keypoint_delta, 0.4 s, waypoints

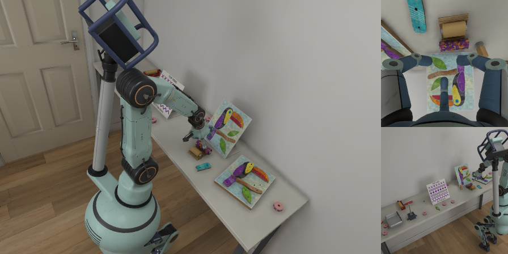R 197 842 933, 35 89 30, -16 -26 95, 52, tips 0 -34 135, 30 17 135, -30 17 135. Base. Camera 981, 9 63 77, 99 -15 0

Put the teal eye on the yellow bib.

R500500500501501496500499504t500499500i500500500m500500500 B502512500
